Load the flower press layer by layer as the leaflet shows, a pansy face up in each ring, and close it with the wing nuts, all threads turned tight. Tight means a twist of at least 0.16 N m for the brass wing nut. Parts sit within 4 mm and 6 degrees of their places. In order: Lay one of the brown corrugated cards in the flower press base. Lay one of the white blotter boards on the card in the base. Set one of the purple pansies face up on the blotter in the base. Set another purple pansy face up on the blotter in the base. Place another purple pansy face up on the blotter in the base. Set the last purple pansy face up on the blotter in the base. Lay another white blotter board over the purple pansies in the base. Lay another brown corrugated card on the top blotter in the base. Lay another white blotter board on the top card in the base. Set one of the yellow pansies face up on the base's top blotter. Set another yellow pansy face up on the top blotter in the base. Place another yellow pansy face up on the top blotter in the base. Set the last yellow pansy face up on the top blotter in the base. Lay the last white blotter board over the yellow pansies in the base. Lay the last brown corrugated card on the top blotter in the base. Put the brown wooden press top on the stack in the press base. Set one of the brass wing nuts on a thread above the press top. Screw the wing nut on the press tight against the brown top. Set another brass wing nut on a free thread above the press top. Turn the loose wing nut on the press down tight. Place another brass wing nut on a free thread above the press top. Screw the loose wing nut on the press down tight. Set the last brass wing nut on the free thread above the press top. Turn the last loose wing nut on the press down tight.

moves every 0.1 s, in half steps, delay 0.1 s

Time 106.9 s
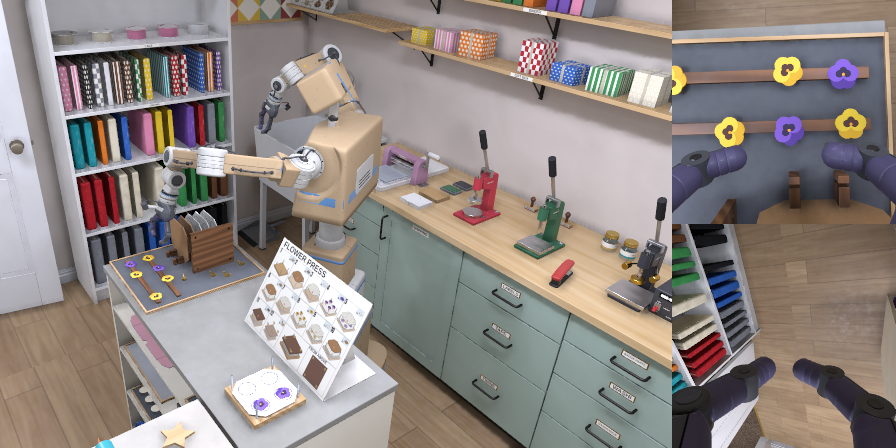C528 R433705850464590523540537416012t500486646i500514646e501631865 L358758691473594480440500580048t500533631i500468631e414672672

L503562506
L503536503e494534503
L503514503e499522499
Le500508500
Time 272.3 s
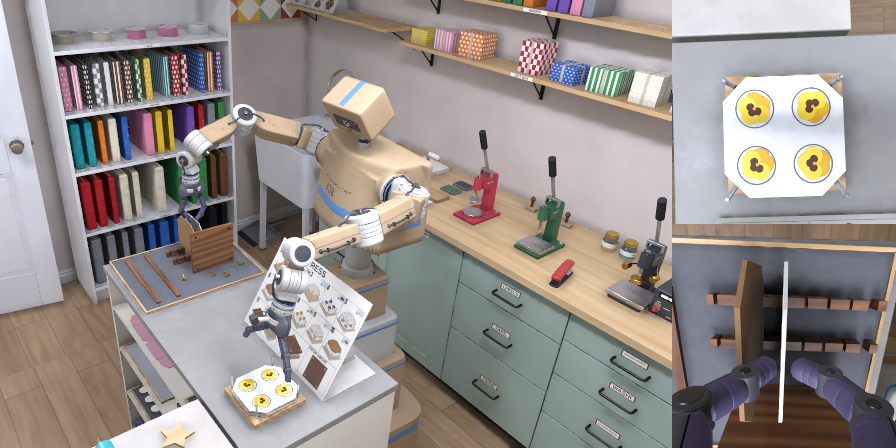C528 R383749723500600500581500559010t500487646i500513646e426664756 L466754543473594479439500579126t500602626i500398629e529679591

hold
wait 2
Rt500504500i500496500 Lt500495505i500506504
hold
Rt500505500
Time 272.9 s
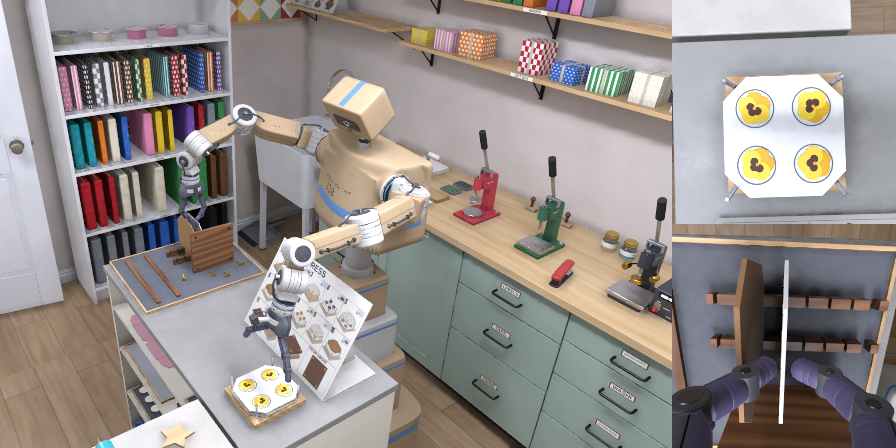C528 R383749722500600500580500559009t500487646i500512646e426665756 L466754543473594479439500579126t500601627i500399629e529679591

Rt500505500i500496500 Lt500497502i500505503
Rt500504500i500496500 Lt500499500i500501500
Rt500501500i500499500
Rt500505497i500490495
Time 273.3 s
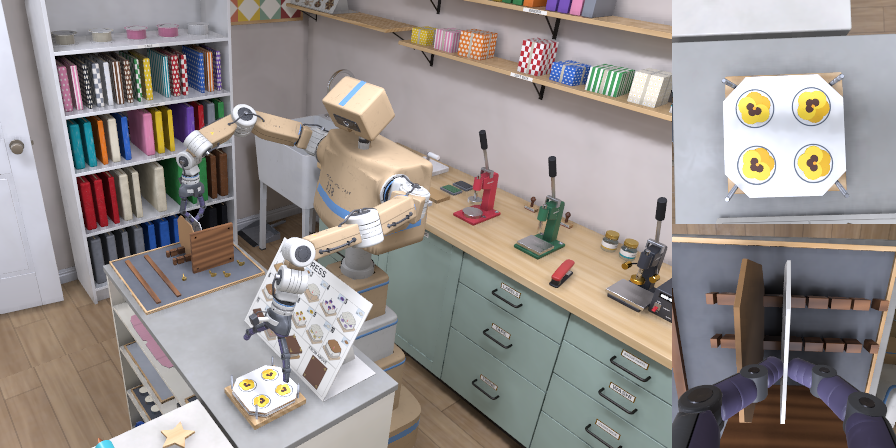C528 R383749722500600500581500559000t500492646i500509647e426665756 L466754543473594479439500579126t500596631i500405633e529679591

R503498503t500511493i500482490
Rt500515491i500477487
Ri500479488
R504494504t500514493i500479489 L502492510
R504488504 L498484517504494501500
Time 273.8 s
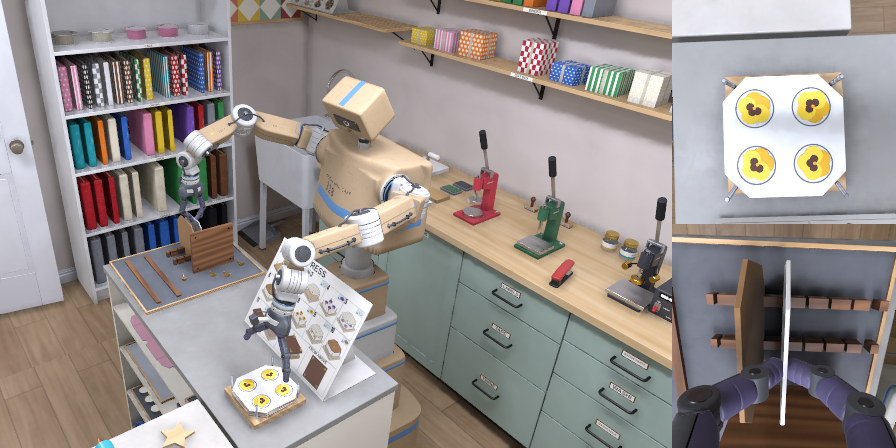C528 R383749722500600500580500559000t500493645i500507645e426665756 L466754543473594479439500579126t500596631i500405633e529679591

R503476503 L488468533510486501500
R503462503 L477450550513478501500
R503446503 L468430569517470502500
R504436504 L461420584523462502500e435464568
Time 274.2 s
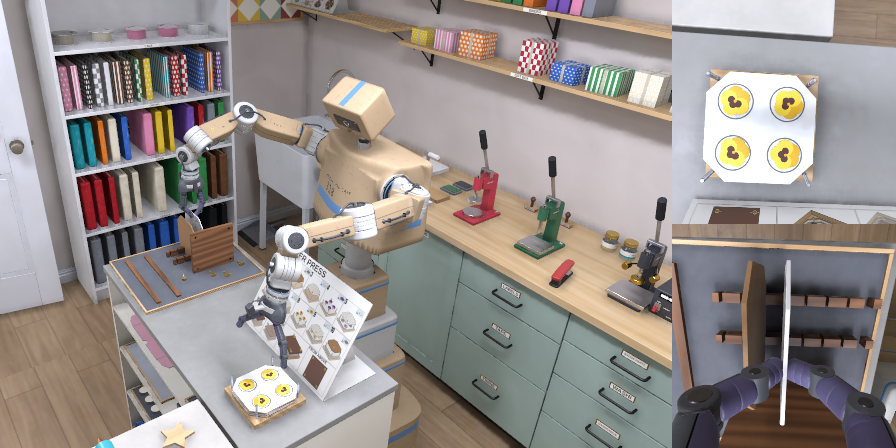C528 R383743722500600500580500559000t500493645i500507645e427662756 L461746550474595483430494571126t500596631i500406633e525676594

R506426503500498500500 L458414596526458502500e434462578
R506422503 L465418603524458501500e453458569
R514412497496494504500 L474430611524458498500e478450549
R527402487489486509500 L486442619525456497500e497446535
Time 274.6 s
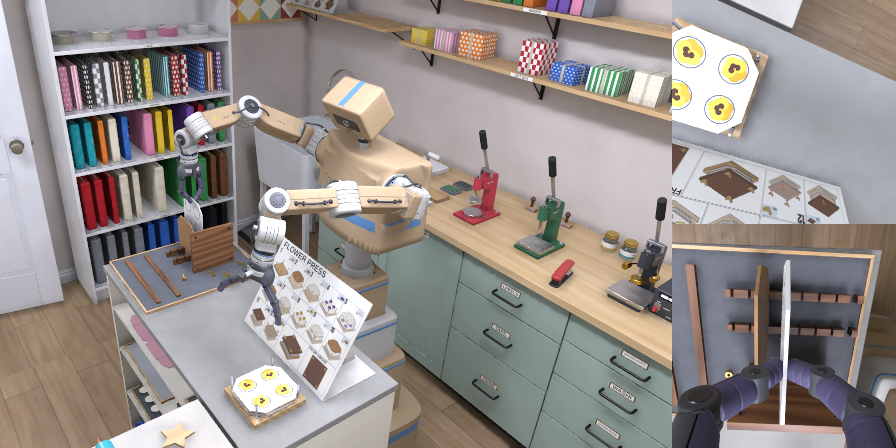C528 R383728722500600499580501560000t500493645i500507645e431655753 L452729570476597492412482545126t500596631i500406633e514667608

R542398479482476513500e532434553 L493448626525454497500e505446530
R557398469475464518500e533436584 L496452629525454497500e506452531
R570400459468454522500 L498456629524456495500e501460534
R577406452465448525500 L500462630525458494500e499466535
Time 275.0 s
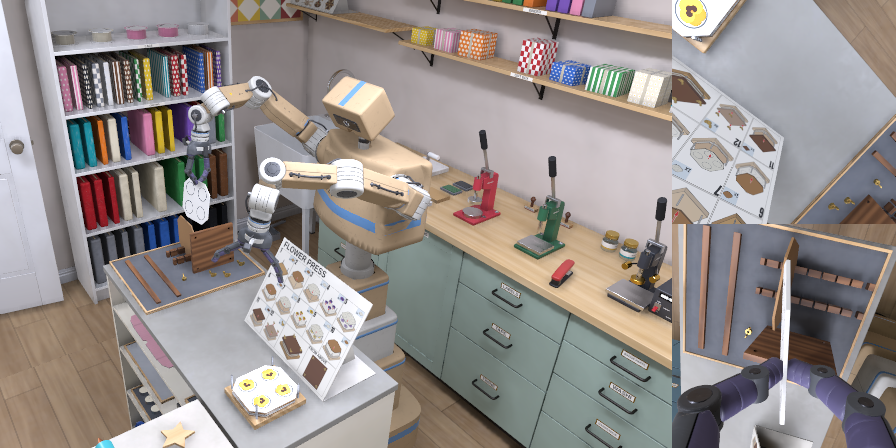C528 R394703715488597479560524577000t500493645i500507645e440639771 L449717600480598503402480506126t500596631i500406633e516651615

R579424446464442523500 L503472627524460492500e503472528
R588440437465434522500 L508480630521460492500e506476520
R595462430466428518500 L516486631521462492500e510480510
R600484427468426513500 L523492632521464492500e507488504
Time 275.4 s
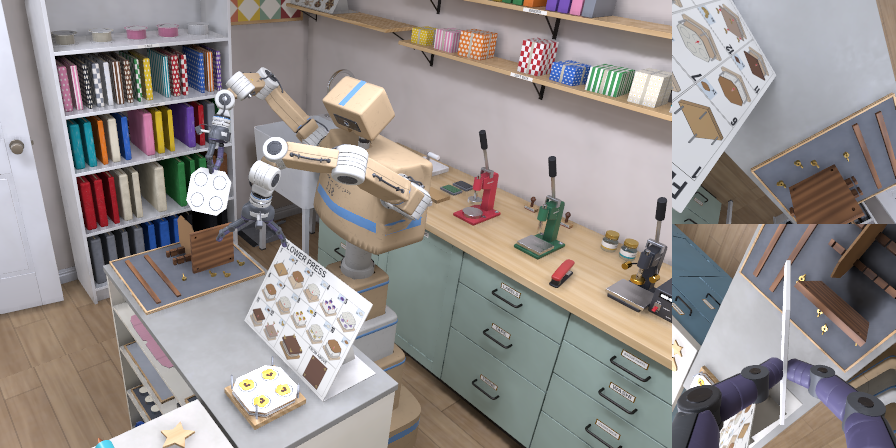C528 R409691703487588454522547585000t500493645i500507645e442638784 L450712624483598511403486478126t500596631i500406633e518646619

R599508426468428508500 L525498627520466491500e502494504
R593532429469434501500 L525500618518468493500
R585556435472442492500 L519498599515474493500
R578578439473450485500 L514498572511480494500
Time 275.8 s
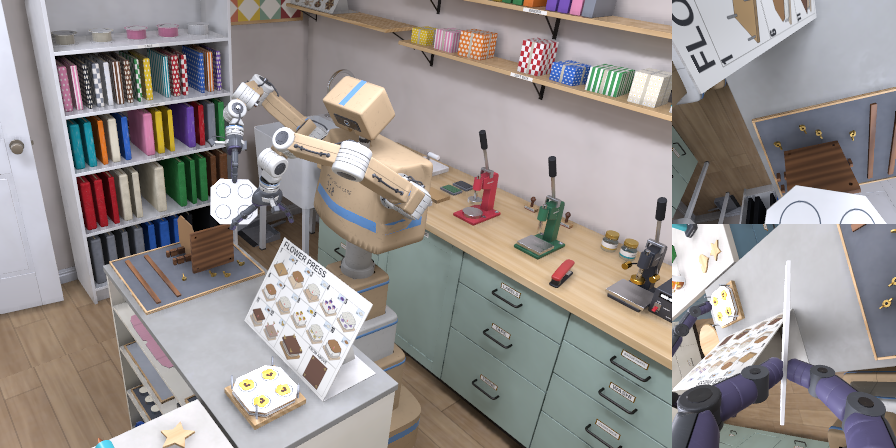C528 R429695688510576436478565573000t500493645i500507645e437646789 L455712650485597518412495454126t500596631i500406633e519644620

R568586446474458481500 L509498545508488497500
R558584454478466479500 L508498521
R546566464483476483500
R532544475487486490500
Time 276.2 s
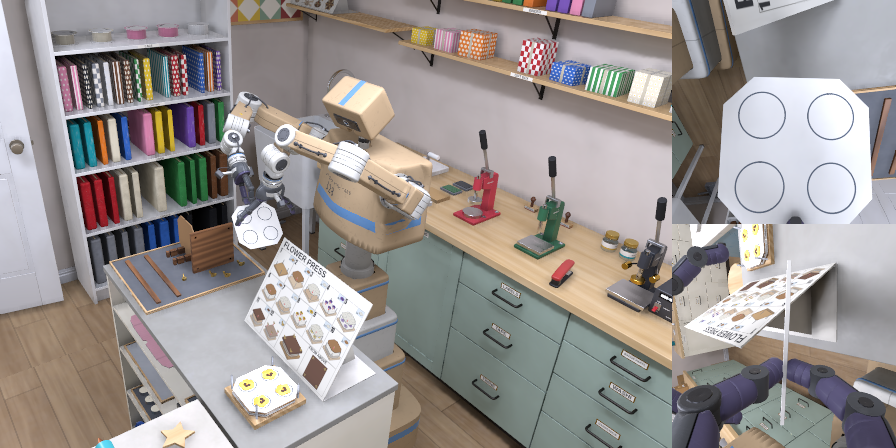C528 R443712677538562432469578554000t500493645i500507645e427660783 L456712658486597521415499447126t500596631i500406633e517645622

R518524487491492495500
L504498501
hold
hold
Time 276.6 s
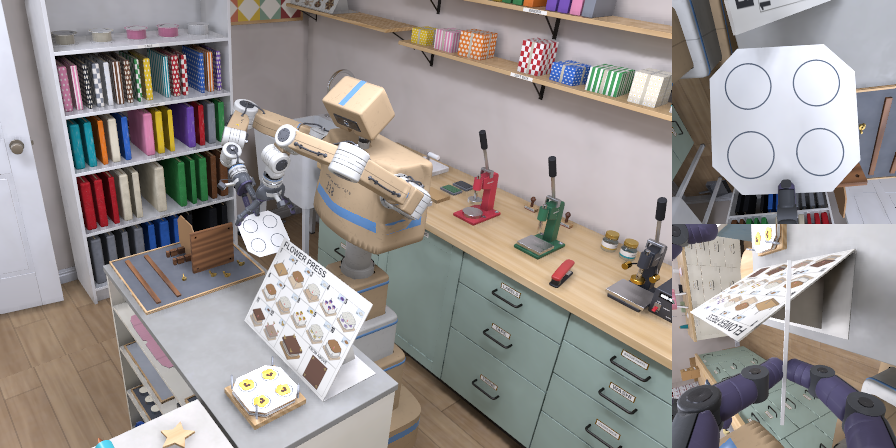C528 R446716674544557431469582548000t500493645i500507645e425667780 L456712658486597522415500447126t500596631i500406633e517645621

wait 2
L504498498
R504498498 L504498496
R504498496 L503498494
hold
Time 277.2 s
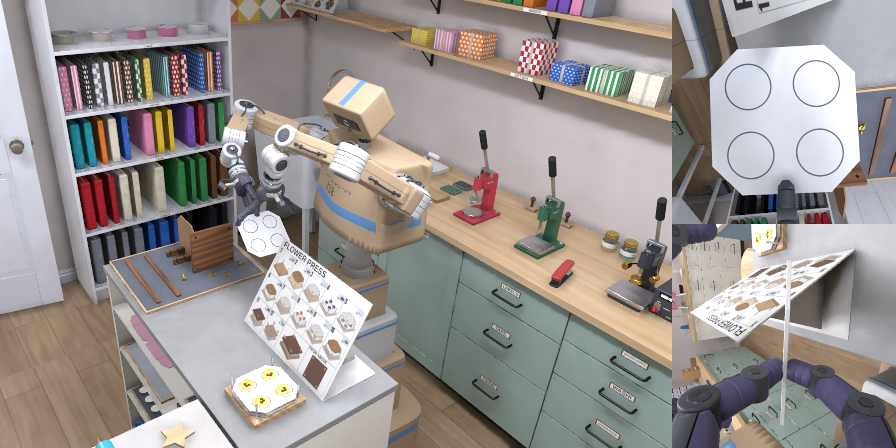C528 R446716674544557431469582548000t500493645i500507645e425667780 L456712658486597522415500447126t500596631i500406633e517645621

L504498498
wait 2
L504502501t500499501i500503502
R503496500 L503510503t500495504i500510506
L500522506t500499501i500503502
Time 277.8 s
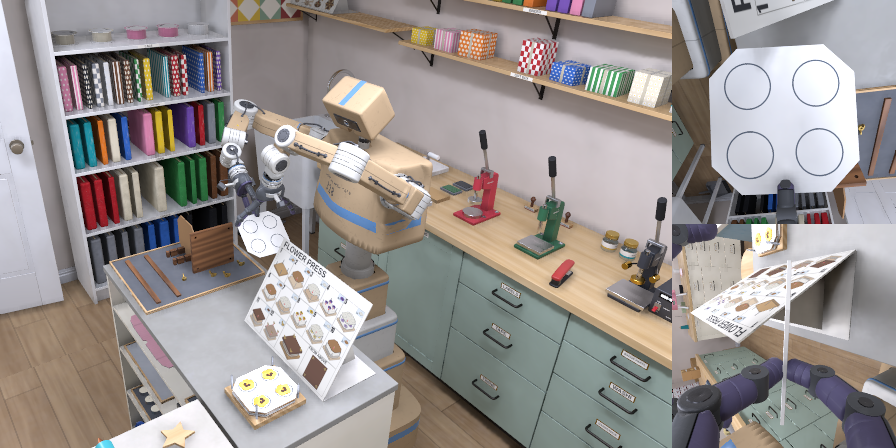C528 R446716674544557431469582548000t500493645i500507645e425667780 L456712658486597522415500447126t500596631i500406633e517645621

L499534507501498501500t500492505i500512506
L499544510t500499501i500497498
L499546510
L499540510501500501500
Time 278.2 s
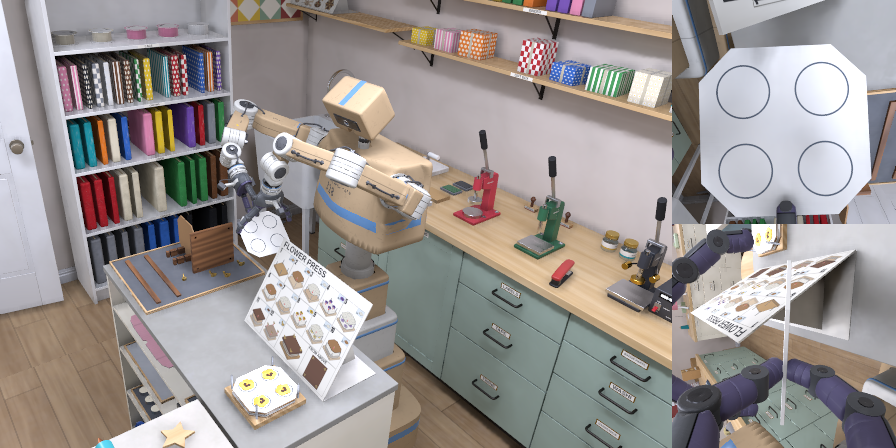C528 R446716674544557431469582548000t500493645i500507645e425667780 L455720659486596522416500446126t500590635i500415639e515650619

L499530507
L500516503
L503508503
hold
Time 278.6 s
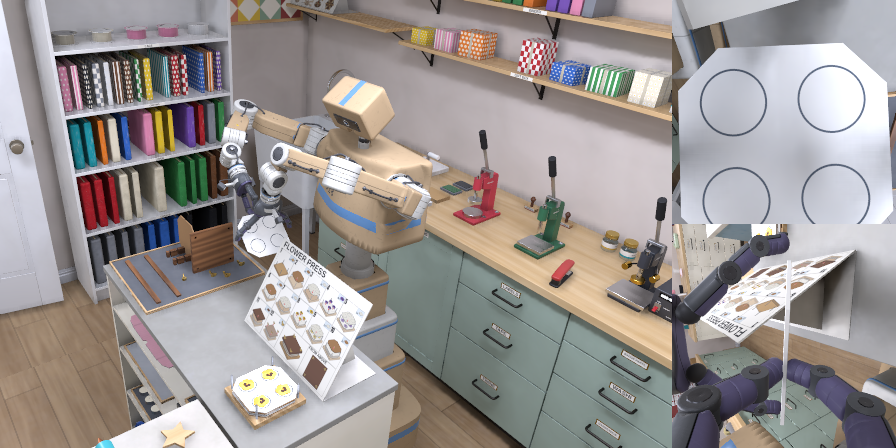C528 R446716674544557431469582548000t500493645i500507645e425667780 L454727661485596523416500446126t500592634i500409635e513654619

hold
hold
Lt500488508i500512508
hold
Lt500489508i500512508
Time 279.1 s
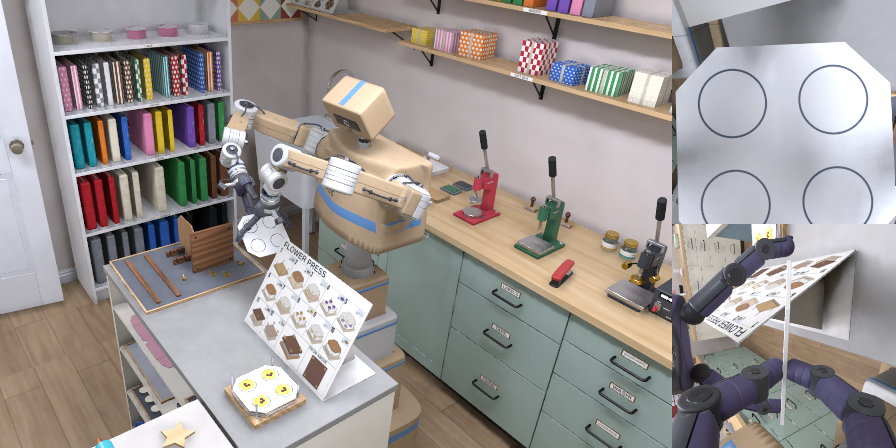C528 R446716674544557431469582548000t500493645i500507645e425667780 L454727661485596523416500446126t500587638i500413638e513654618

Lt500491506i500511507
Lt500501499i500502501
Lt500500499i500506502
hold
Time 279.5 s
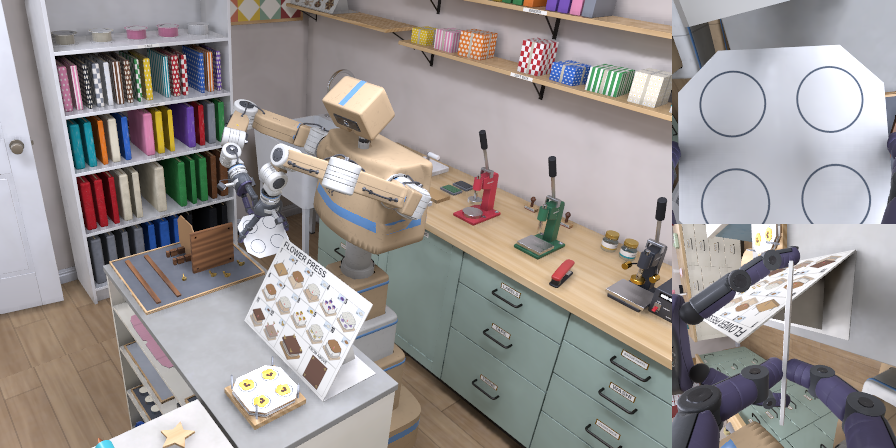C528 R446716674544557431469582548000t500493645i500507645e425667780 L454727661485596523416500446126t500583641i500418642e513654618

Lt500492504i500510504
Li500508504
hold
Lt500494503i500509504
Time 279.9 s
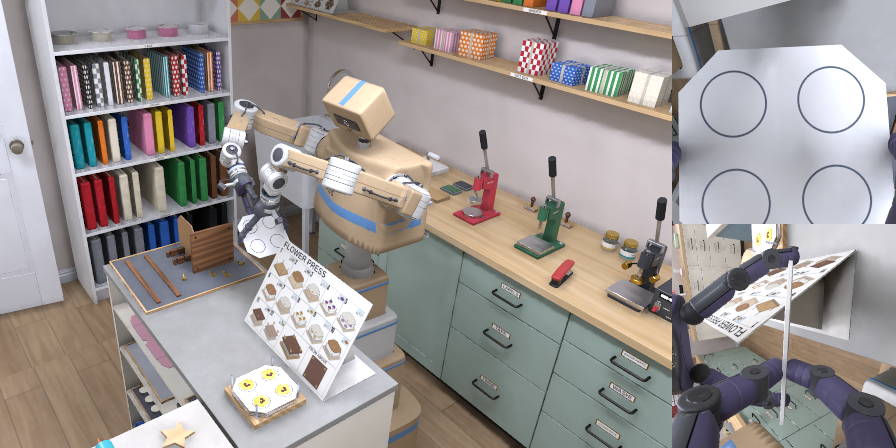C528 R446716674544557431469582548000t500493645i500507645e425667780 L454727661485596523416500446126t500581642i500418642e513654618

Rt500507497i500489495
Rt500501500i500499500
Rt500498500i500502500
Rt500496500i500504500
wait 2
